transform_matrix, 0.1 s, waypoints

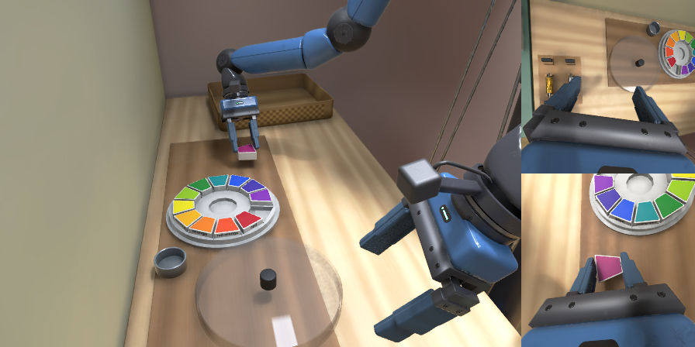R 398 -421 67, 10 60 -79, 99 -16 0, 45. L 494 197 213, 40 -37 -84, -47 -87 16, 94. Base. Camera 725 410 528, -35 -78 -52, -91 42 -3
right matrix: 0.124 0.987 0.101 0.398 0.783 -0.160 0.601 -0.421 0.610 0.004 -0.793 0.067; gripper: 0.045
left matrix: 0.786 -0.470 0.401 0.494 -0.331 -0.869 -0.368 0.197 0.522 0.157 -0.839 0.213; gripper: 0.094
base: 0.000 0.000 0.000

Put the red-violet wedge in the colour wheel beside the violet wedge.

right matrix: 0.264 0.942 0.206 0.417 0.747 -0.335 0.574 -0.353 0.610 0.002 -0.792 0.095; gripper: 0.040
left matrix: 0.786 -0.470 0.401 0.494 -0.331 -0.869 -0.369 0.197 0.522 0.157 -0.838 0.213
base: -0.001 0.000 0.000
